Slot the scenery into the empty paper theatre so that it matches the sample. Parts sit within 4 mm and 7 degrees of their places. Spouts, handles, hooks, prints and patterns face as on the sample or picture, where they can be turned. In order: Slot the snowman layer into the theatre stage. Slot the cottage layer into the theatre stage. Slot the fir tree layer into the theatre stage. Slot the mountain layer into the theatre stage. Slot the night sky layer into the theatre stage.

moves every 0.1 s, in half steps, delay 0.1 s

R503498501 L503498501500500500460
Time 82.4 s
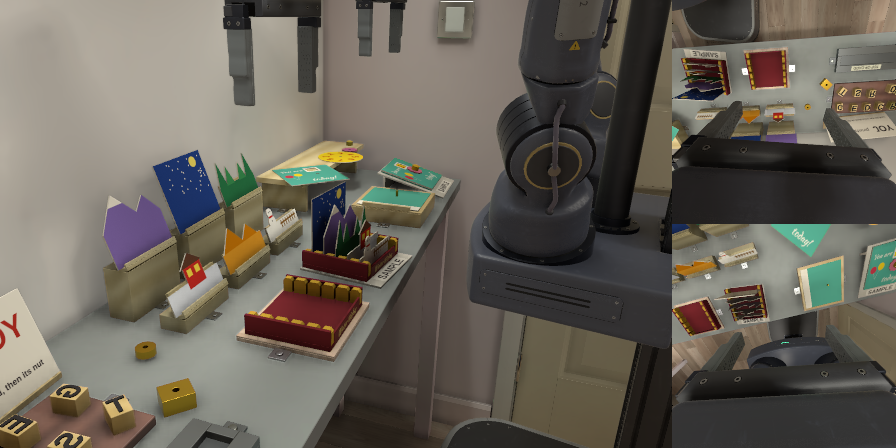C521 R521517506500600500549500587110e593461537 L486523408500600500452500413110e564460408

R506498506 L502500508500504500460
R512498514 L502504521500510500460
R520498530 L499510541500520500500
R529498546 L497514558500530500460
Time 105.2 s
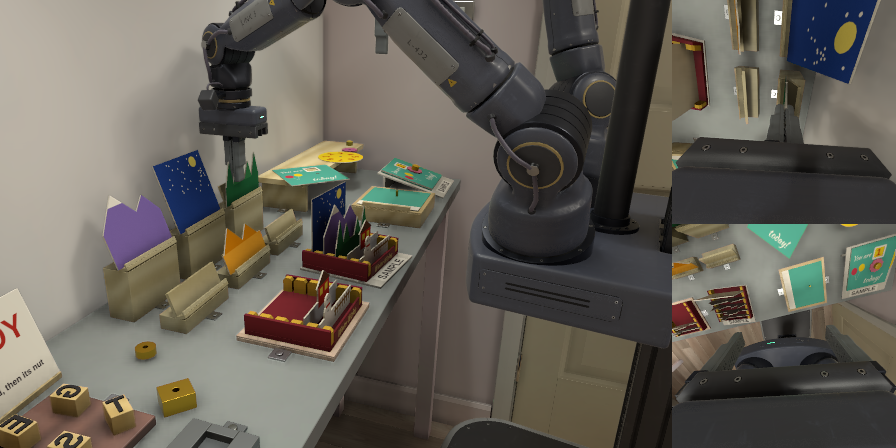C521 R529517519500600500549500587110e603460543 L457571495500600500406500535001e508484443

L509450484
L518440466498500501500
L528446438
L538462414497500499500
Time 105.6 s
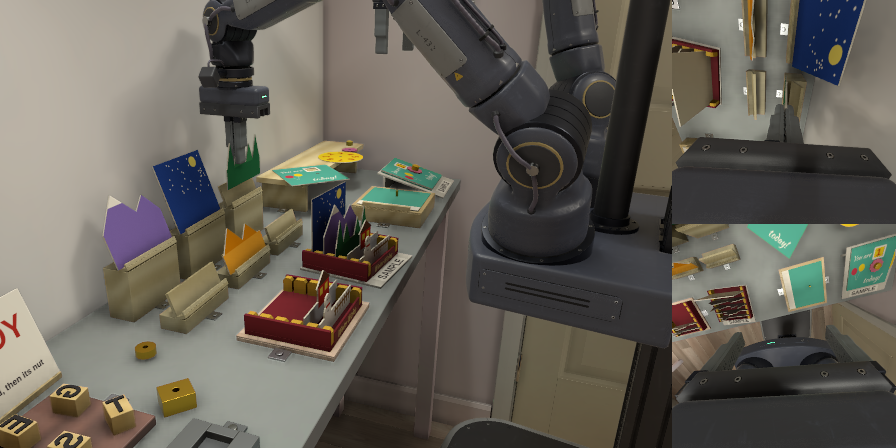C521 R529517519500600500549500587110e603460543 L459561490499600500406499534001e512479439

L542478399497500499500
L544488395496500502500
L545494393
L547494392
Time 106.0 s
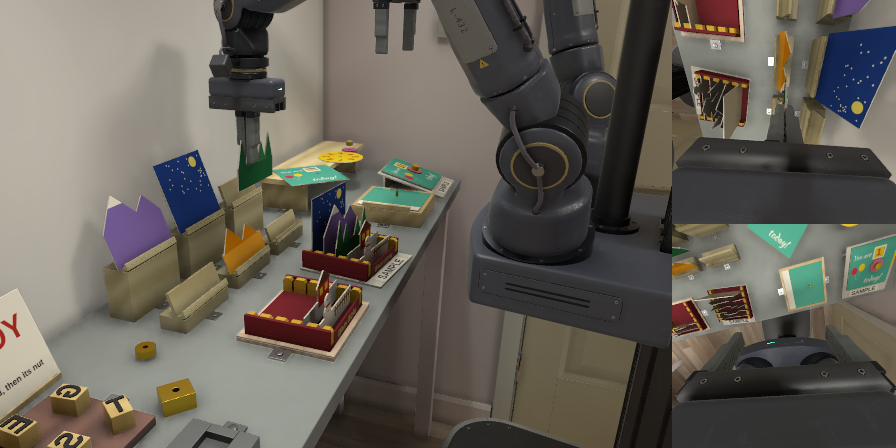C521 R529517519500600500549500587110e603460543 L468557468498600498406499535001e524470425

L547494392497500499500
L546494394496500500500
L546494394
L546496394496500500500
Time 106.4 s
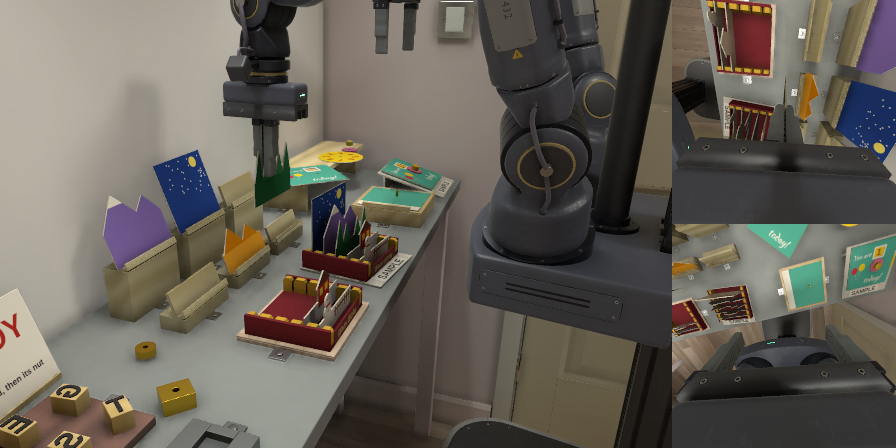C521 R529517519500600500549500587110e603460543 L478556446498600496406500535001e539464414

L546500394
L543510398
L538530417498500501500
L528552438496500502500
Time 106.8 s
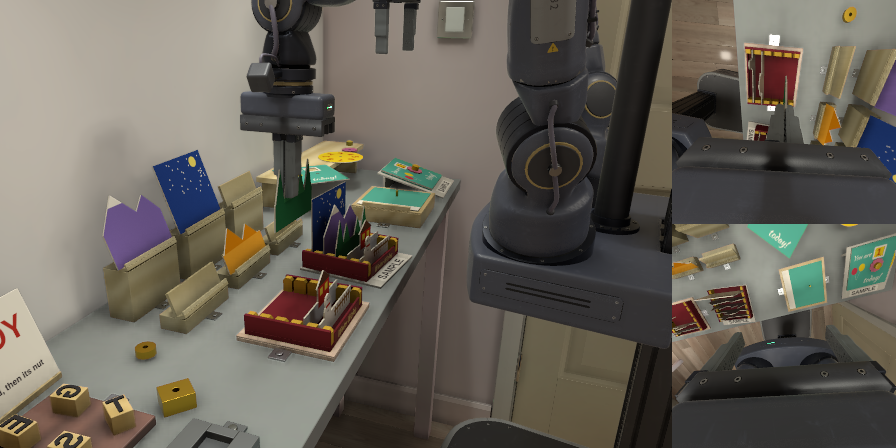C521 R529517519500600500549500587110e603460543 L487558424498600495406500535001e553461409

L517568459
L511574478
L507570492
L504562498
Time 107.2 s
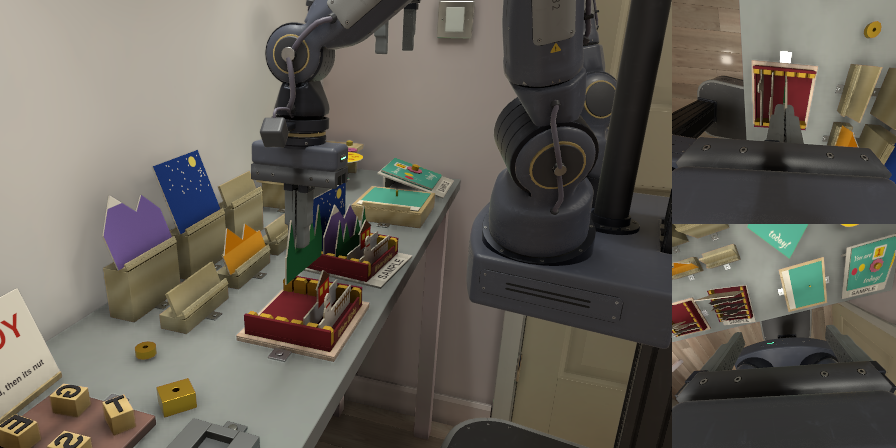C521 R528517519500600500549500587110e603460543 L490572416498600494406500535001e551462409

L502540499
L503516501
L503504501
hold
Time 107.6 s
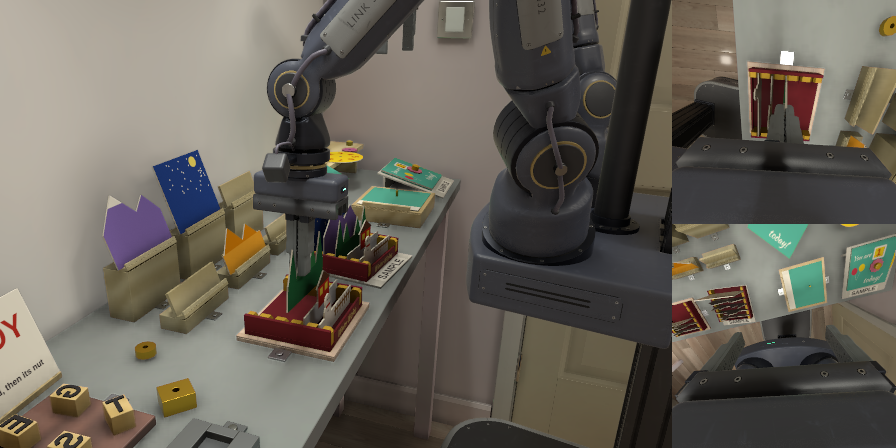C521 R529517519500600500549500587110e603460543 L490580416498600493406500535001e544464409

hold
L503498501
hold
L503502501
L503506501
L504508503
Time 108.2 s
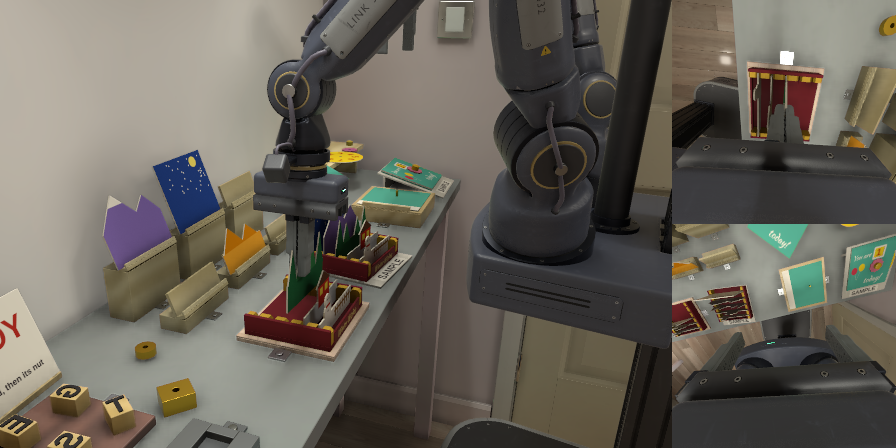C521 R529517519500600500549500587110e603460543 L490580416497600493406500535001e544464409

L505508504
L503508505
L503508505
L503508501502500499500
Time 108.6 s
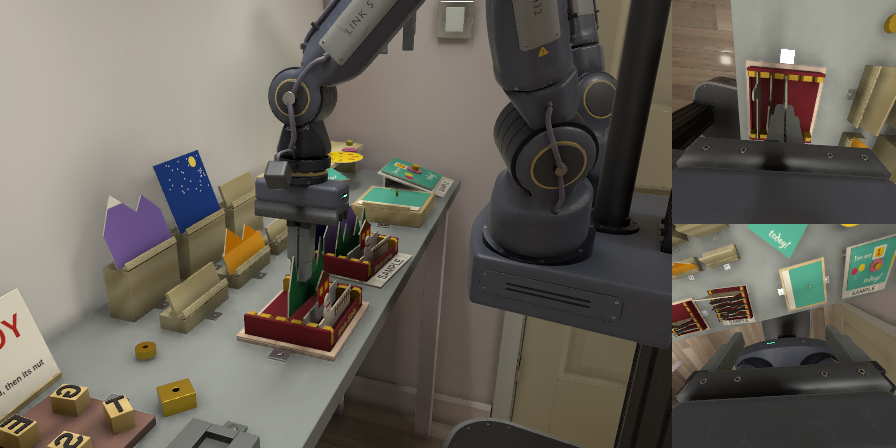C521 R529517519500600500549500587110e603460543 L490582417497600493406500535001e542464410

L503508501504500498500
L502510499504500498500
L501510497506500499500
L501510497506500499500
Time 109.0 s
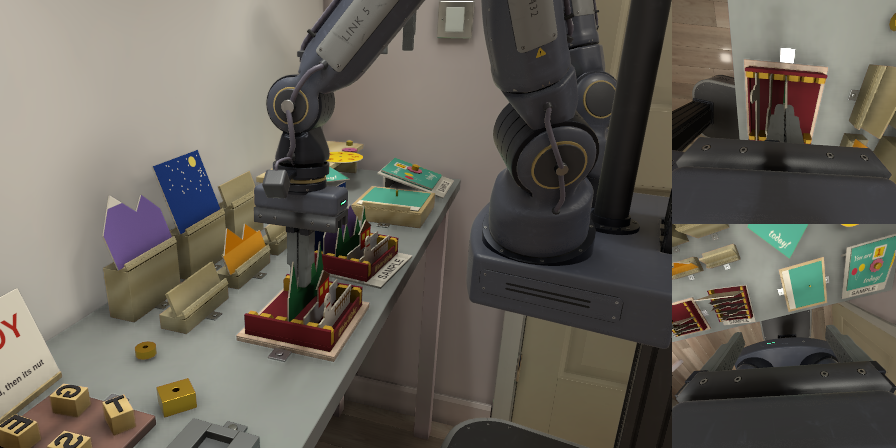C521 R529517519500600500549500587110e603460543 L490585417499600495406500535001e540465409

L501508497506500499500
L502508499
L502508499502500499500
L502506499
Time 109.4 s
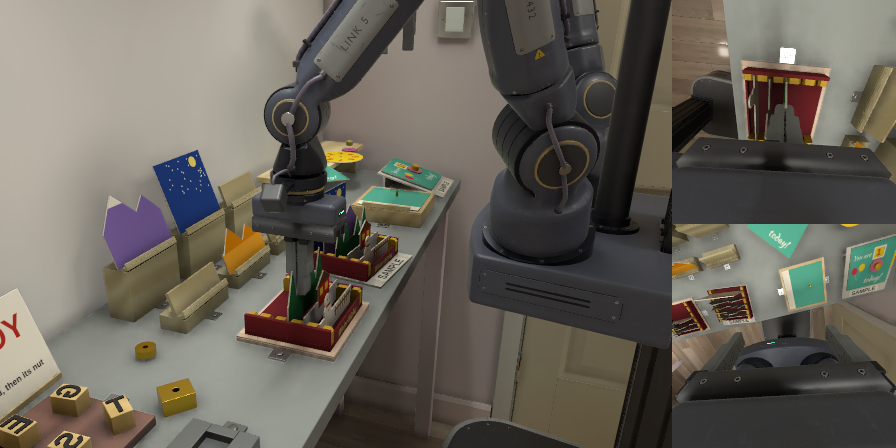C521 R529517519500600500549500587110e603460543 L490587416499600499406500535001e538466409

L502504499502500499510
L503500501500500500509
hold
hold
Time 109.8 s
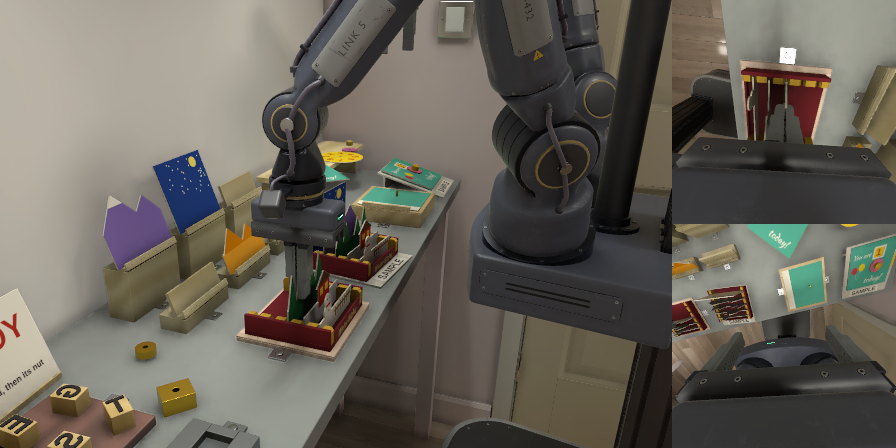C521 R529517519500600500549500587110e603460543 L490588416500600500406500535002e537467408

L502498499
hold
hold
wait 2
L503486501
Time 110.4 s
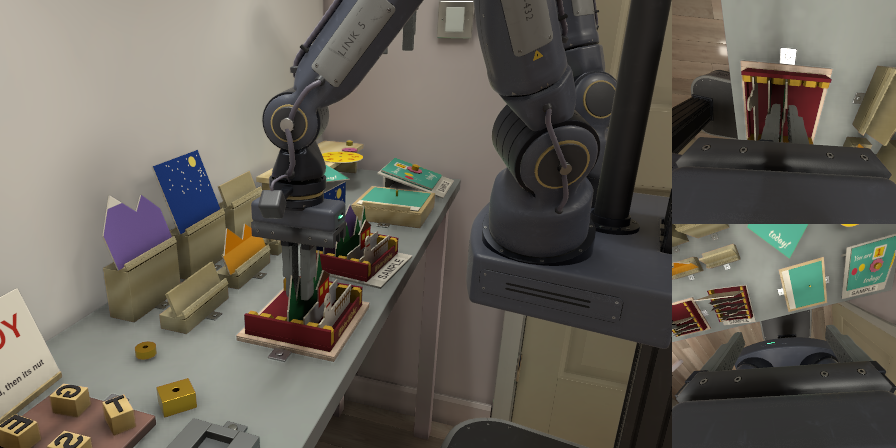C521 R529517519500600500549500587110e603460543 L490588416500600500406500535010e537467408

L501470502
L499448503
L493430504
L480420506
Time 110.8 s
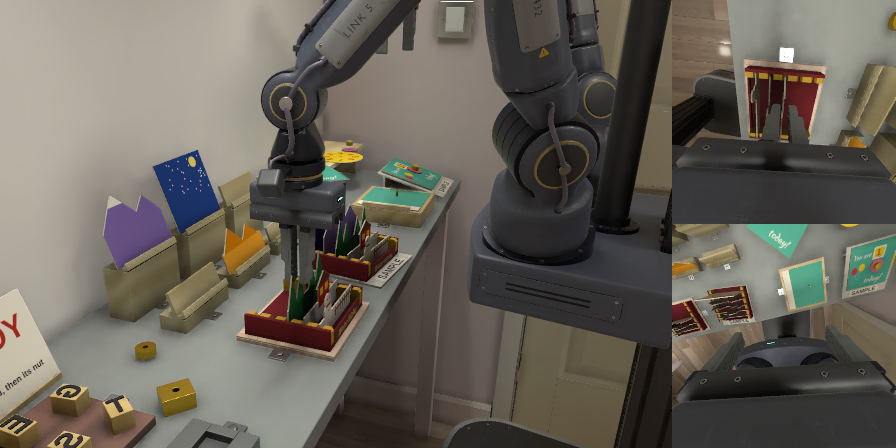C521 R529517519500600500549500587110e603460543 L490580416500600500406500535010e541465409

L465420512500500500540
L444430518500500500540
L427440525500500500540
L414450530500500500540
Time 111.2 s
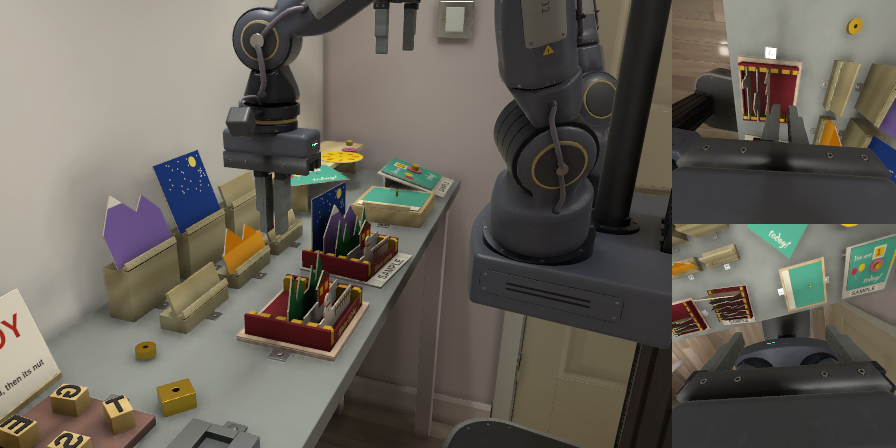C521 R529517519500600500549500587110e603460543 L480565419500600500406500535010e546463409

L408458531500500500540
L407464529500500500540
L405464530501500502535
L405464530
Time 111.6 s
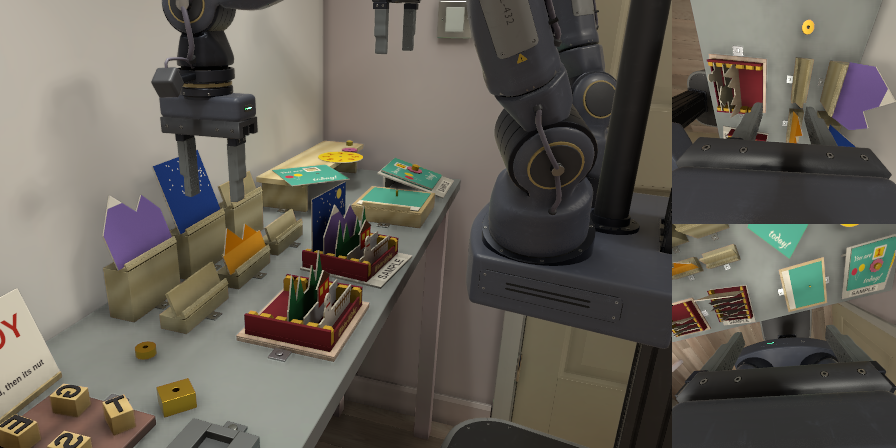C521 R528517519500600500549500587110e603460543 L460556425500600500406501535064e533468412

L406468532
L413484528
L421502526
L446520517
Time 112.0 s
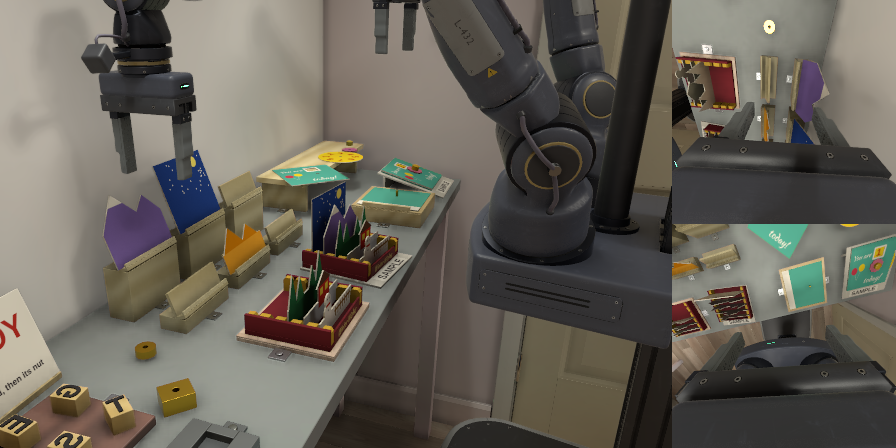C521 R529517519500600500549500587110e603460543 L440551431500600500406500535078e518476417

L473530510
L492524502
L500514500
hold
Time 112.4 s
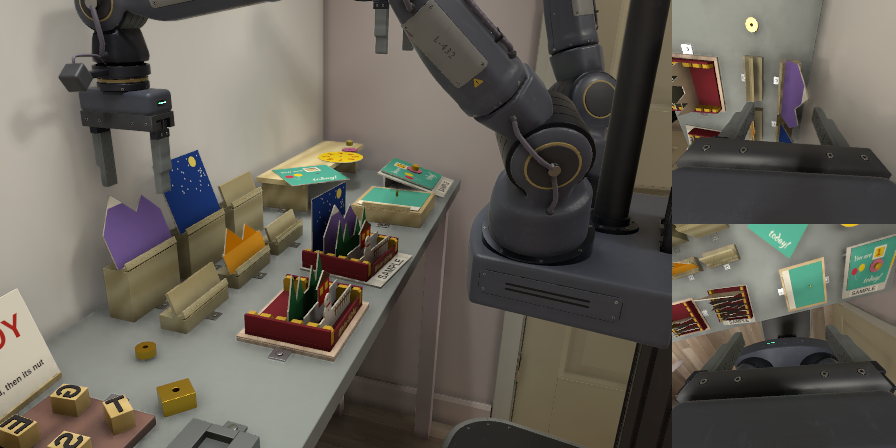C521 R529517519500600500549500587110e603460543 L434557433500600500406500535078e510483420

hold
hold
L503510501
L503522501
L503534501
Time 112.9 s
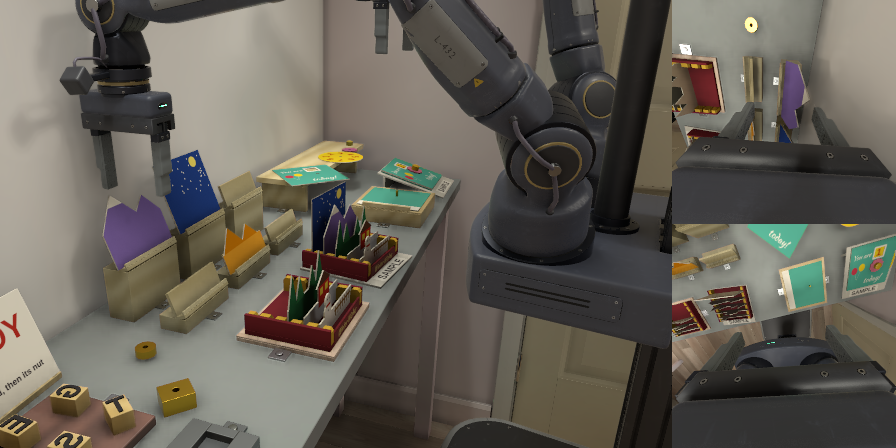C521 R529517519500600500549500587110e603460543 L434558433500600500406500535078e510483420

L503536501500500500460
L503528501500500500460
L503514501500500500460
L503502501500500500460
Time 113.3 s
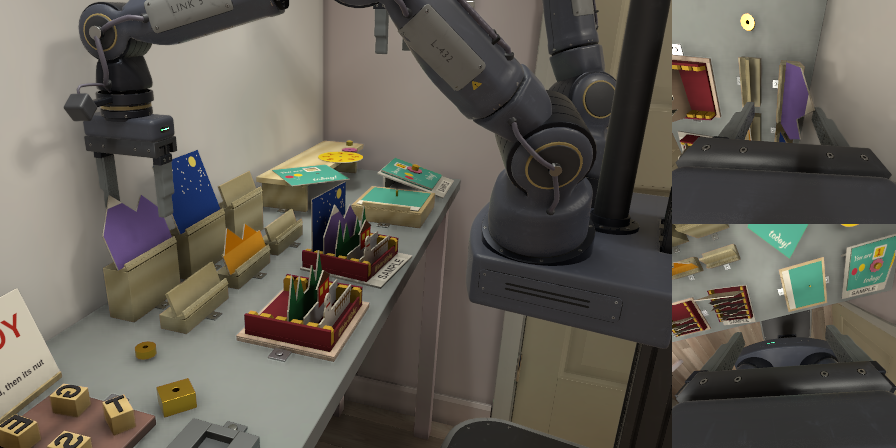C521 R528517519500600500549500587110e603460543 L434565433500600500406500535074e509485419

L503498501500500500460
L503498501500500500460
L503498501500500500462
hold
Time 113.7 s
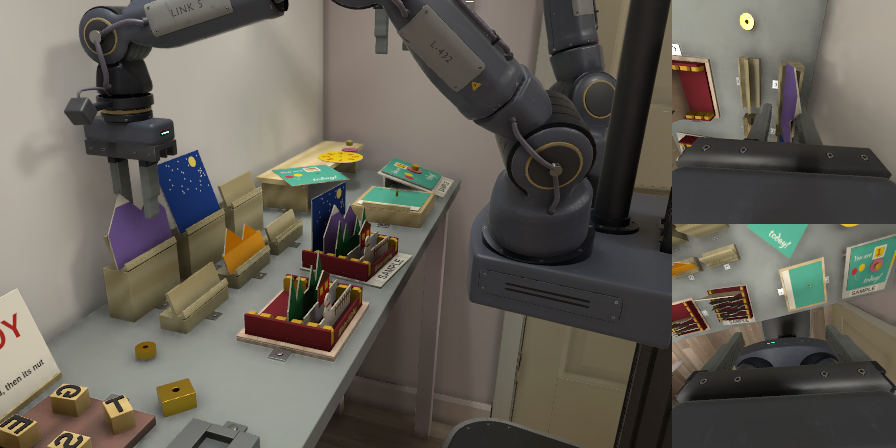C521 R529517519500600500549500587110e603460543 L434566433500600500406500535025e508485420

hold
hold
hold
L504486500
L506472499
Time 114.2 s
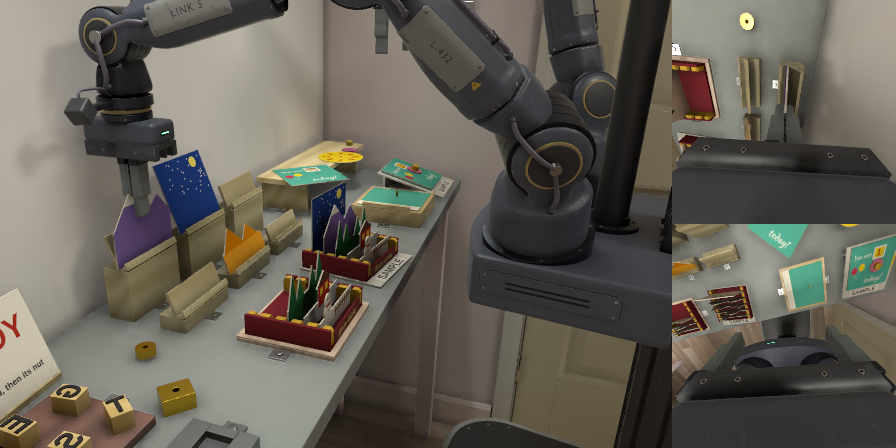C521 R528517519500600500549500587110e603460543 L434566433500600500406500535001e508485420

L519456497
L536448495
L561458488502500499500
L584478483504500498500
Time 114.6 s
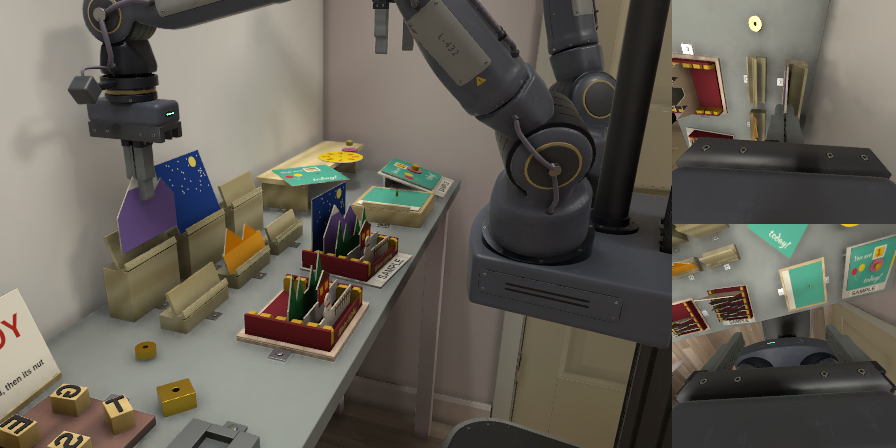C521 R528517519500600500549500587110e603460543 L437558432500600500406500534001e513481418

L597500478504500498500
L603512477504500498500
L603518477504500498500
L601520476504500498500
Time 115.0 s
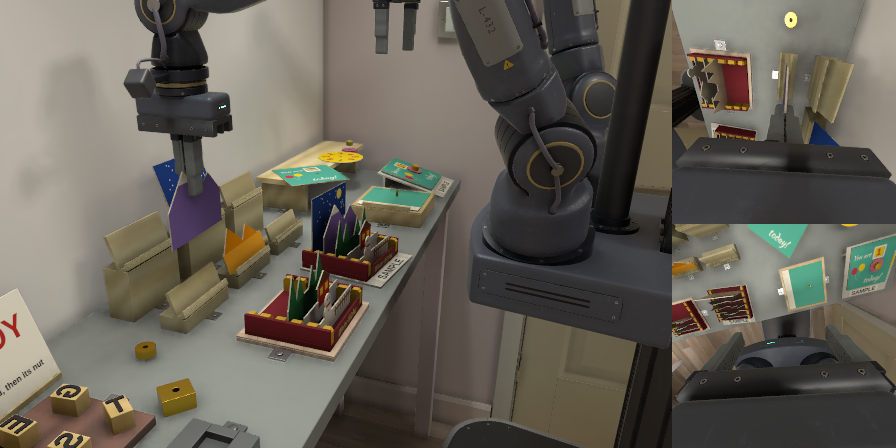C521 R529517519500600500549500587110e603460543 L457557428501600503406500535001e528470413

L601526476504500498500
L595532479504500498500
L579540483504500498500
L561548488
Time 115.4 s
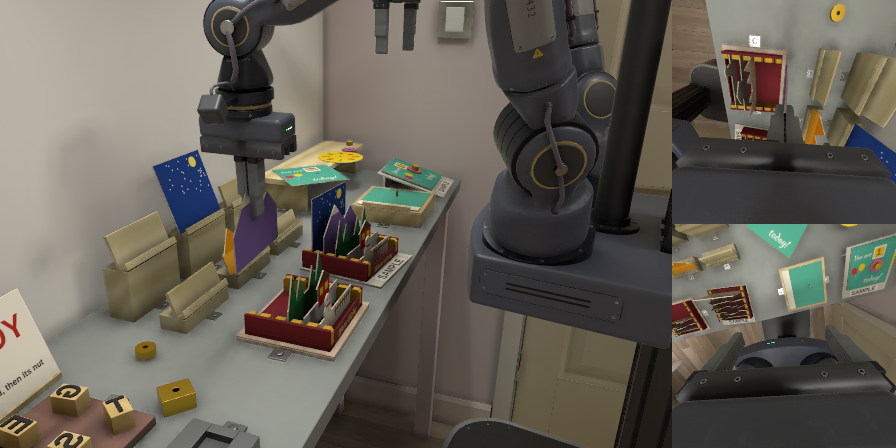C521 R529517519500600500549500587110e603460543 L477563423502600505406500535001e543464409

L535548493
L520544496
L508526498
L504510500
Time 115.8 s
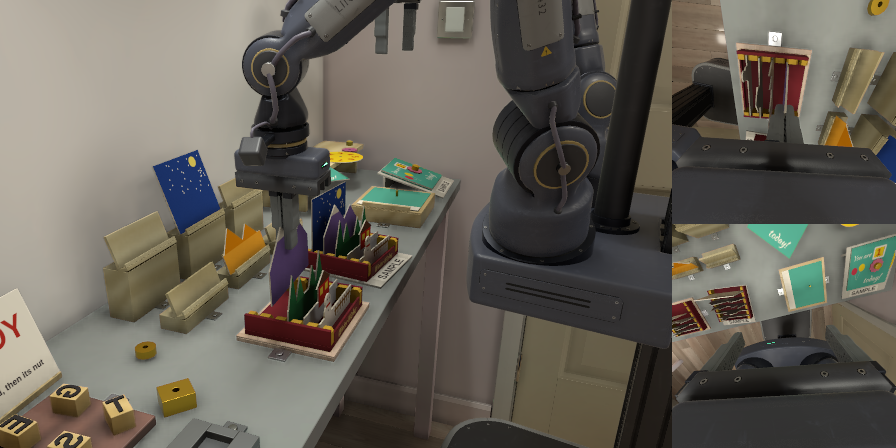C521 R528517519500600500549500587110e603460543 L486574421502600506406500534001e544464409

L503502501
hold
hold
L501500502
L501504502
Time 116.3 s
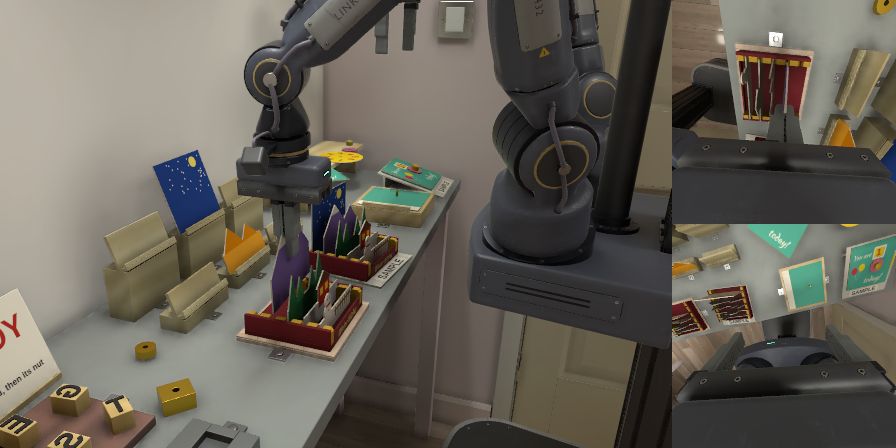C521 R529517519500600500549500587110e603460543 L486575421502600506406500534001e543464409

L502508499
L503508496
L502508495
L500506496
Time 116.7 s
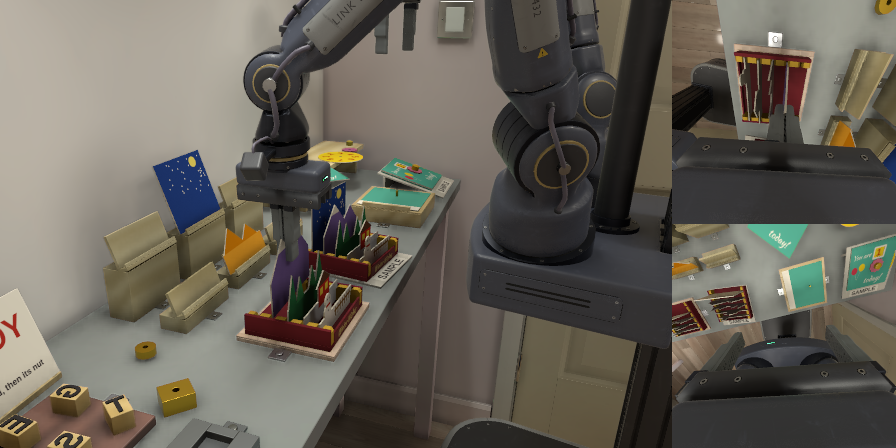C521 R529517519500600500549500587110e603460543 L486577421502600506406500535001e542465409

L501506497
L503508501
L504510503496500502500
L503508505495500503500
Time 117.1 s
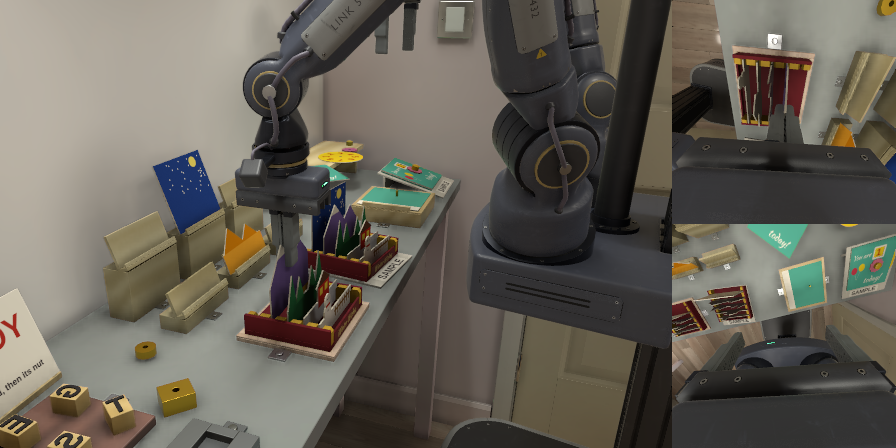C521 R529517519500600500549500587110e603460543 L486579420502600506406500534001e540465409

L503506505493500504500
L505508504495500503500
L504508503495500503500
L504508503
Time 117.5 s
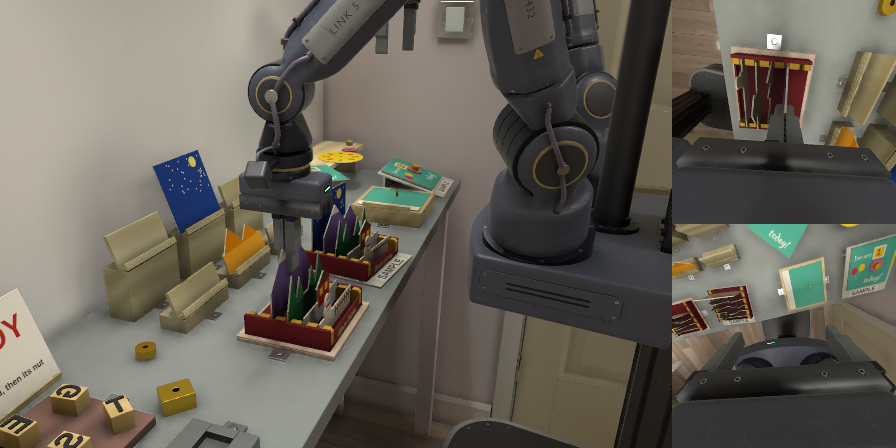C521 R529517519500600500549500587110e603460543 L486581421501600502406500534001e539466409

L504506503
L503504501
L502502499500500500510
L502500499500500500509
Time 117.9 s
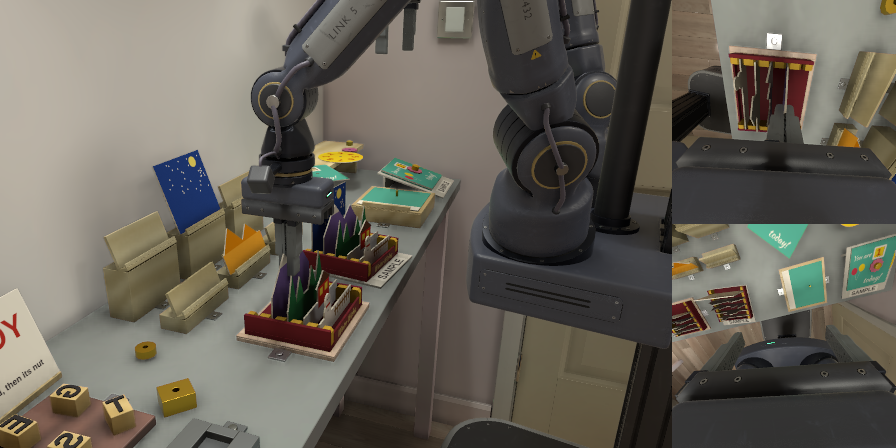C521 R529517519500600500549500587110e603460543 L486583422500600501406500534001e538466410

hold
L503498501
hold
hold
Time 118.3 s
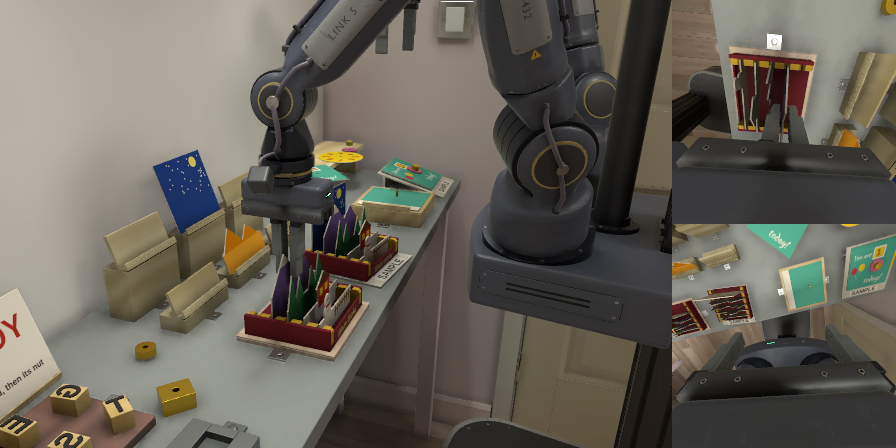C521 R529517519500600500549500587110e603460543 L486583421500600501406500534010e538466410

hold
hold
hold
L502486499
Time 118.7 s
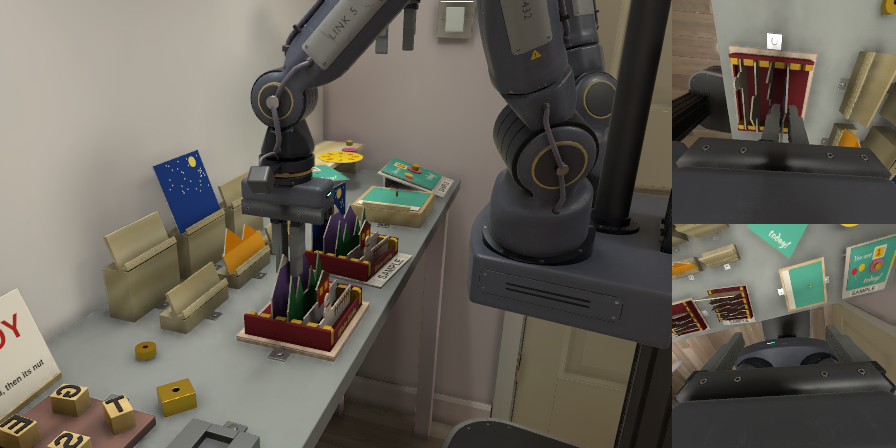C521 R529517519500600500549500587110e603460543 L486583422500600501406500534010e538466410

L501470502
L500448504
L496430509
L487420518
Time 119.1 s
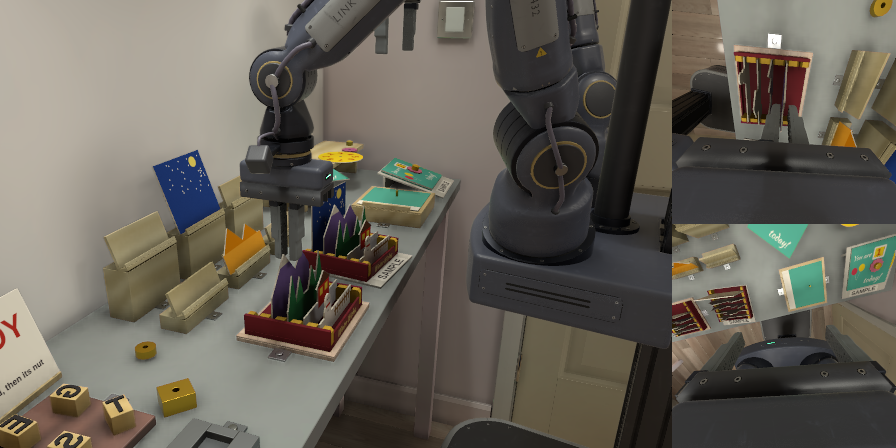C521 R529517519500600500549500587110e603460543 L486575422500600501406500534010e542464409

L476420531499500498540
L462430547499500498540
L448438564500500500540
L441452572500500500540
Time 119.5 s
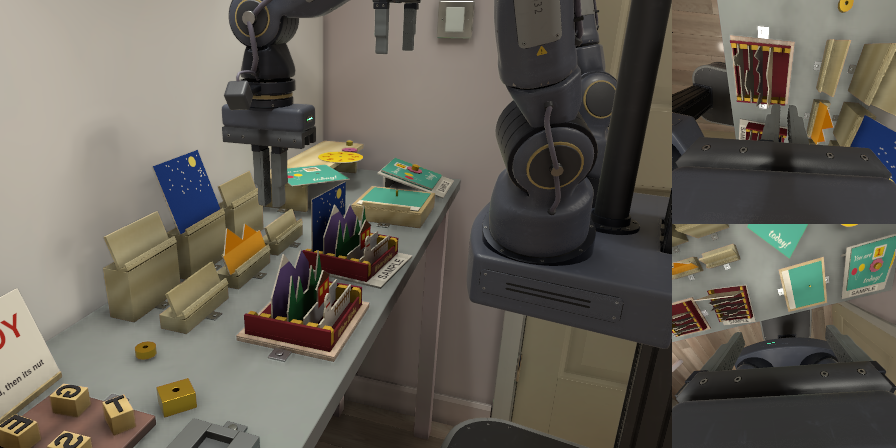C521 R529517519500600500549500587110e603460543 L479559430500600500406500535010e546463410

L436460577500500500540
L436464579500500500540
L436464579501500502540
L437468578499500503540
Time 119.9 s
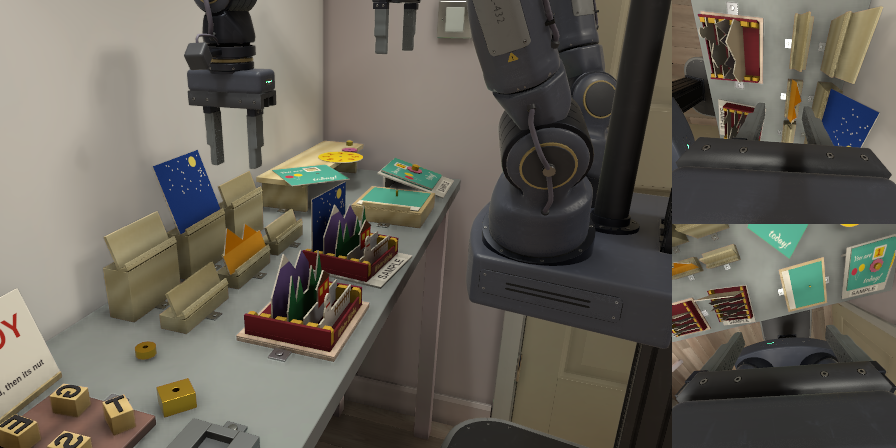C521 R528517519500600500549500587110e603460543 L465550446501600500406501534050e534466415

L436470577499500503540
L436484577500500500529
L445502567
L463522546
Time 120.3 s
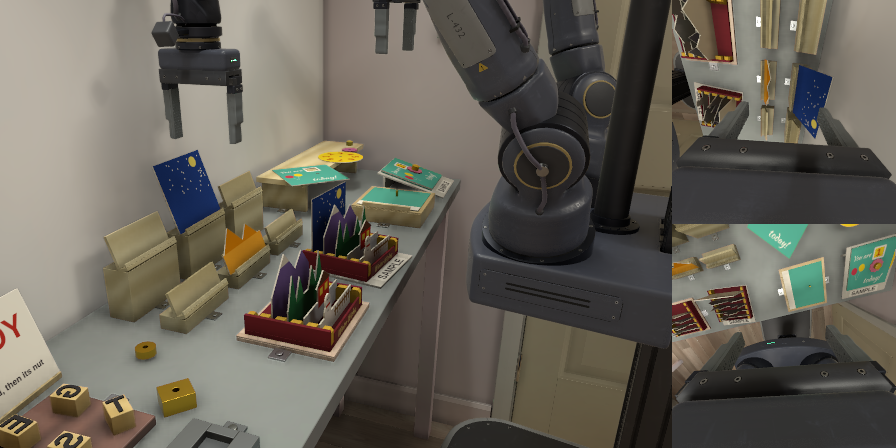C521 R529517519500600500549500587110e603460543 L451546462501600500406501534093e521473425

L481532524
L495526507
L501512502
hold
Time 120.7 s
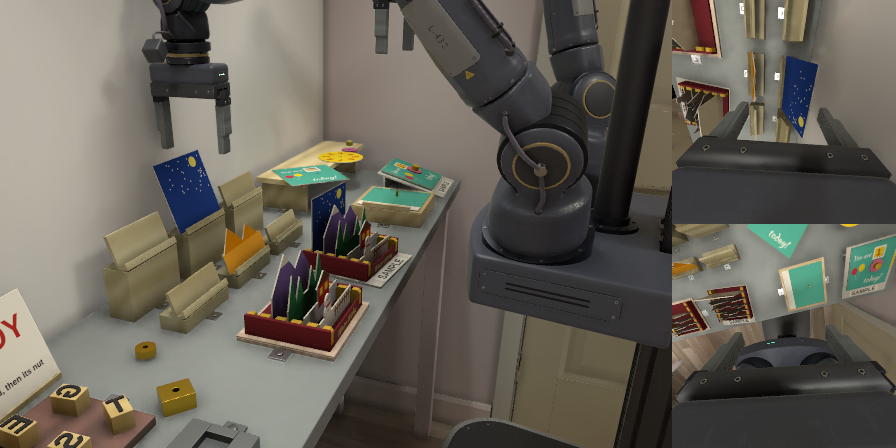C521 R529517519500600500549500587110e603460543 L446552467501600500406501534093e514478430

L502500499
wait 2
L504510500
L504522500
L503530501
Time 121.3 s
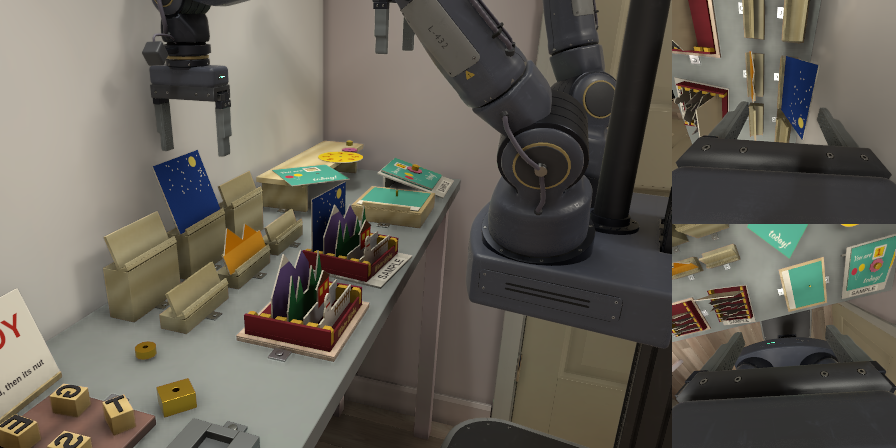C521 R529517519500600500549500587110e603460543 L447553467500600500406500534093e514478430

L502534499501500502460
L502526499501500502460
L503510501500500500460
L503502501
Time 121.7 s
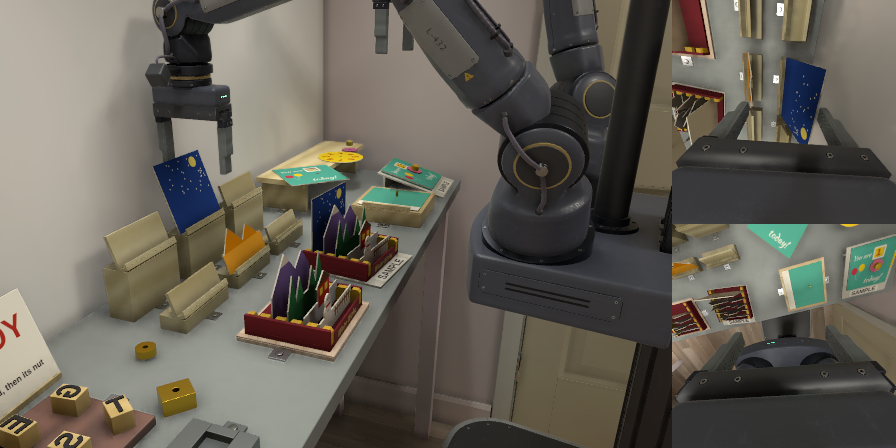C521 R528517519500600500549500587110e603460543 L446559467500600500406500534093e513479430

hold
L503498501500500500460
L503498501500500500460
L503498501500500500460
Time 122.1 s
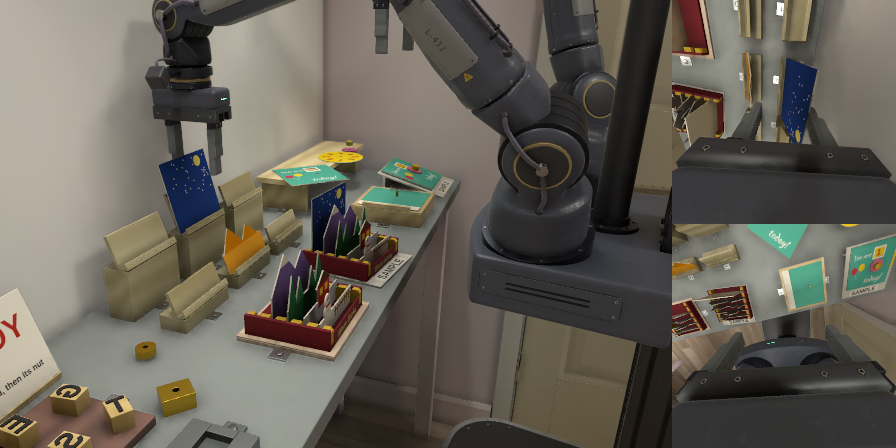C521 R529517519500600500549500587110e603460543 L446560467500600500406500534053e512479430

L503498501500500500460
L503498501500500500460
L503498501501500502473
hold
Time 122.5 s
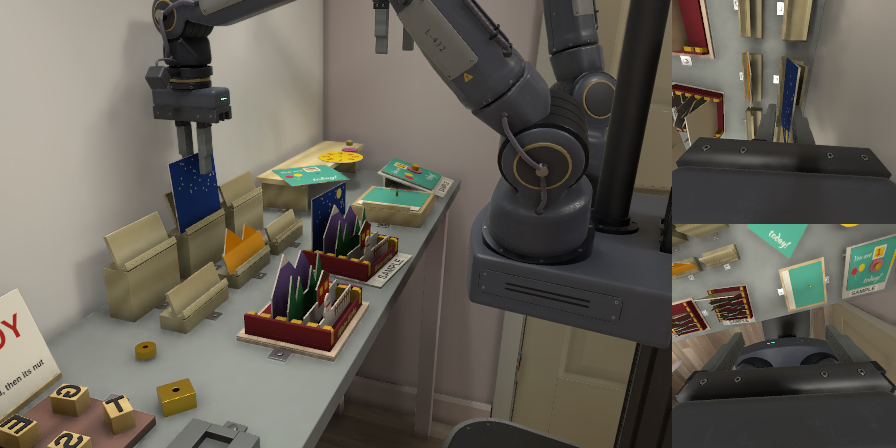C521 R529517519500600500549500587110e603460543 L447560467500600500406500534014e512479430

hold
hold
L502486499
L504472495
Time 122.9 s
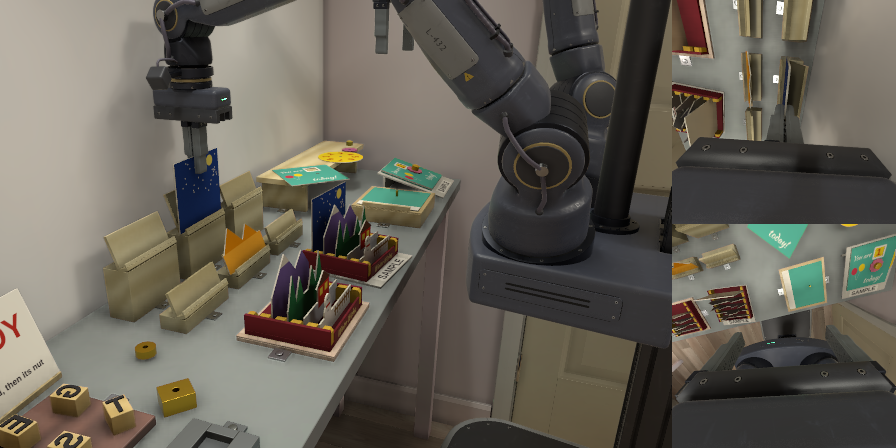C521 R529517519500600500549500587110e603460543 L447560467500600500406500534001e512479430

L513456486
L524448474
L543460453502500499500
L557478432504500498500
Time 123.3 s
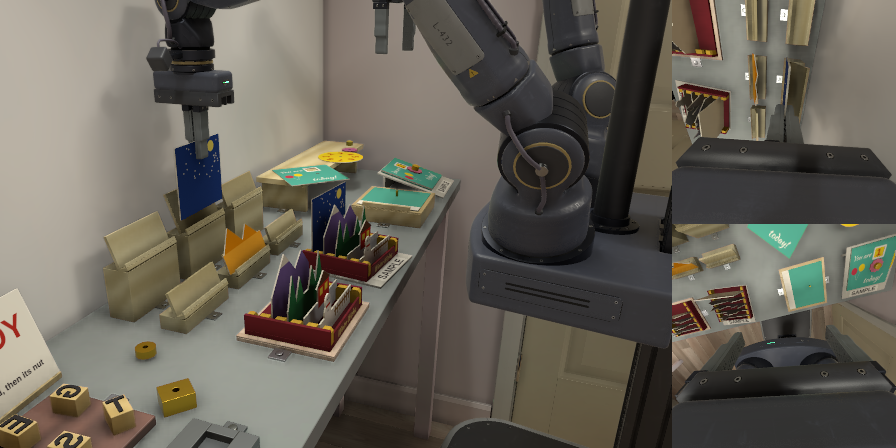C521 R529517519500600500549500587110e603460543 L449552464500600501406500534001e516476427

L564500421504500498500
L566512420504500498500
L566518420504500498500
L568520419504500498500
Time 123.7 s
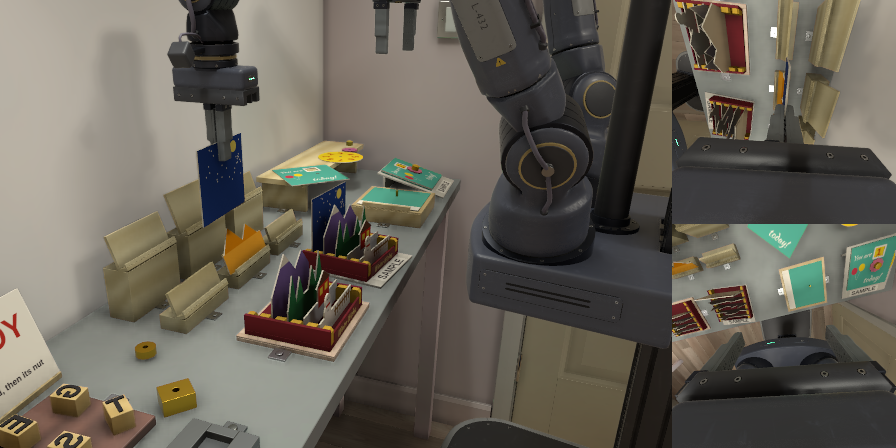C521 R529517519500600500549500587110e603460543 L461551449500600503406499534001e530468417

L568524419504500498500
L562530424
L554540435501500497500
L542548451501500497500
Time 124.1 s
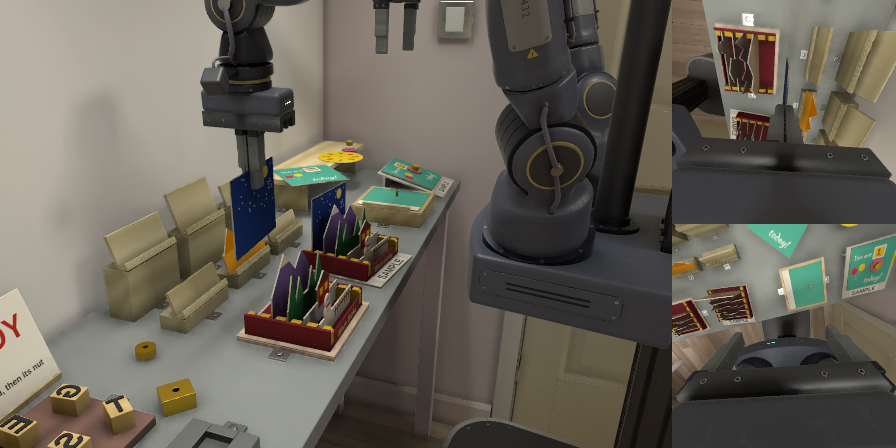C521 R529517519500600500549500587110e603460543 L475557432501600506406499534001e543464410

L525548471502500499500
L514544484
L506528494
L504512500
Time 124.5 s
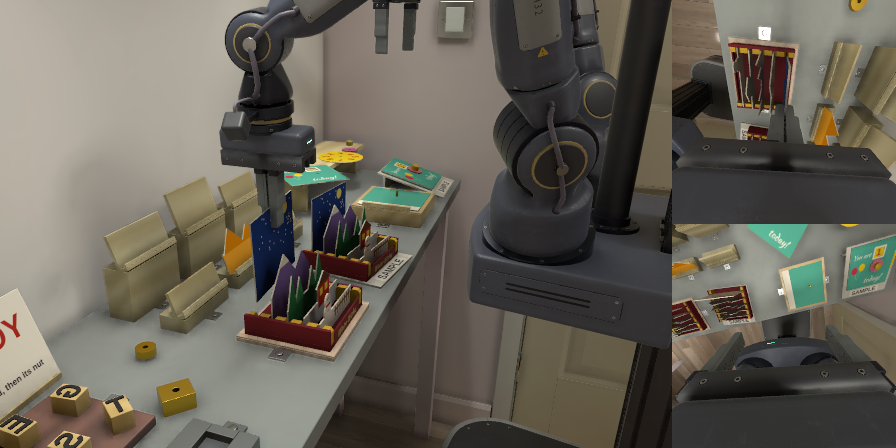C521 R528517519500600500549500587110e603460543 L481567424502600507406500534001e543464409

L501502502
hold
hold
L503498501
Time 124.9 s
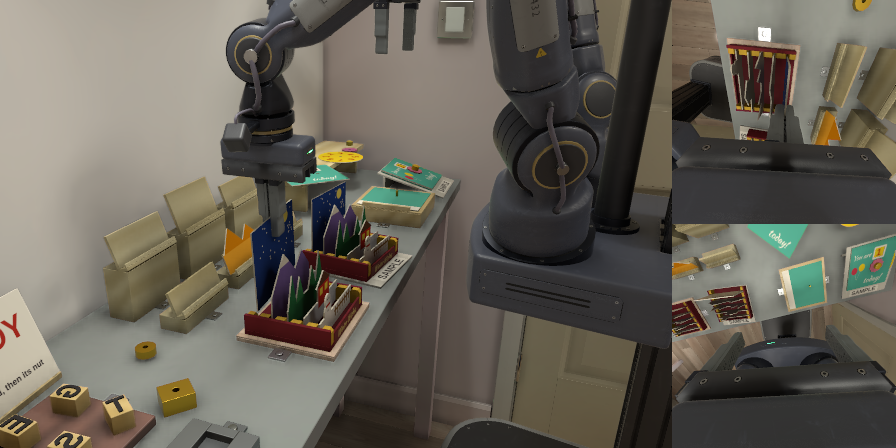C521 R529517519500600500549500587110e603460543 L481569424503600507406500534001e542464409

hold
L503502501
L503506501
L502508499
L500508496
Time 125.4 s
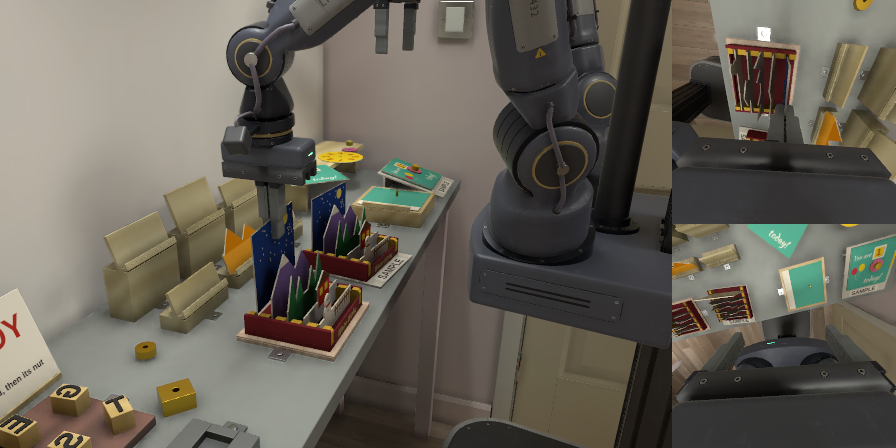C521 R529517519500600500549500587110e603460543 L481570424502600507406500534001e542465409

L502506495
L503506496
L502508499498500501500
L502508504496500502500
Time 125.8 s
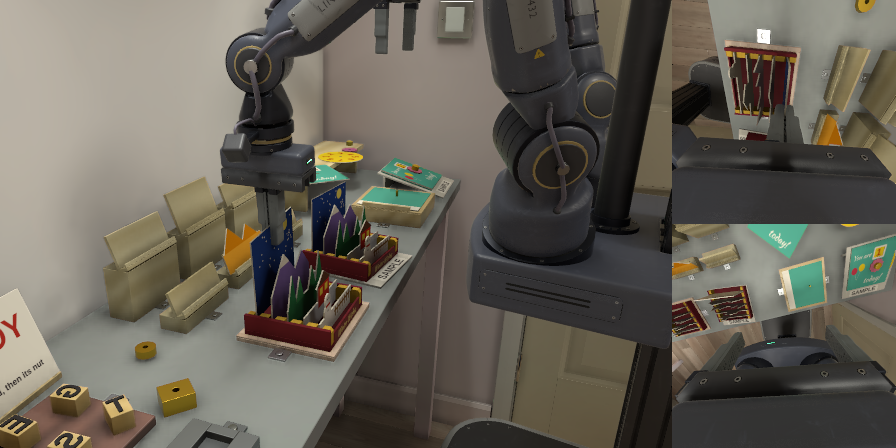C521 R529517519500600500549500587110e603460543 L481572423502600507406500534001e541465409

L505508504495500503500
L505508504495500503500
L503506505495500503500
L504506507495500503500
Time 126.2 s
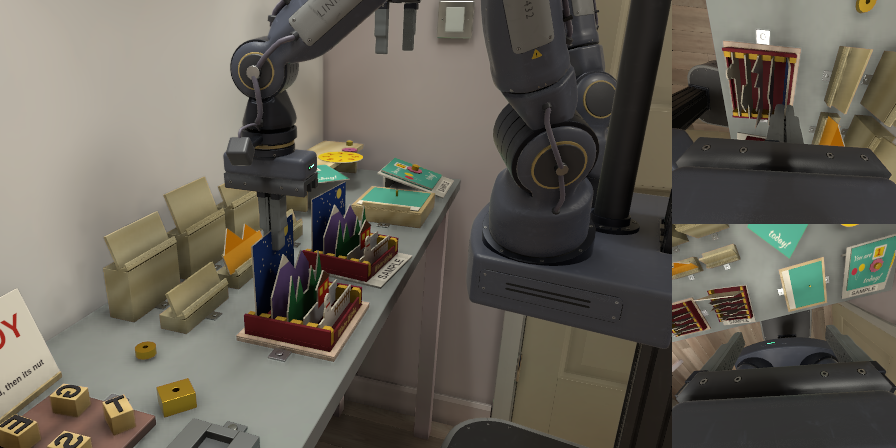C521 R529517519500600500549500587110e603460543 L481574424501600503406500534001e540465410

L505508504
L504508503498500501500
L503506501
L503504501
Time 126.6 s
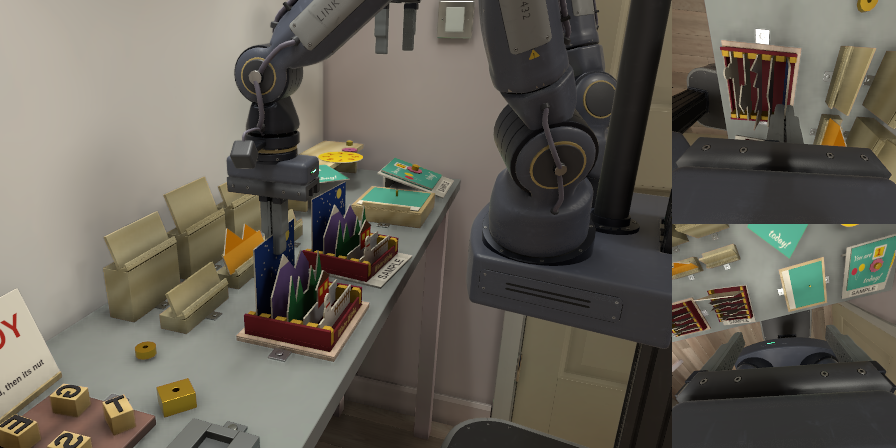C521 R529517519500600500549500587110e603460543 L482576425500600501406500534001e539466410

L503502501498500501510
L503500501498500501509
L503498501500500500500
hold
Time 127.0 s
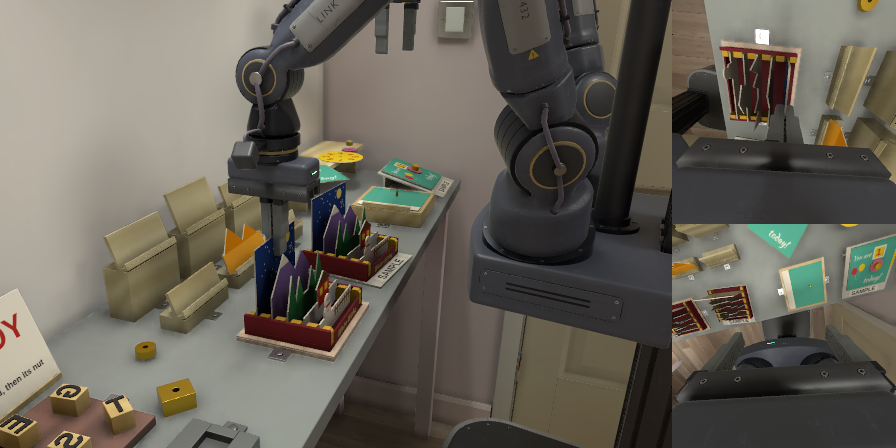C521 R529517519500600500549500587110e603460543 L482577425500600500406500534001e538466410

hold
hold
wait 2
L502486499
L502470499
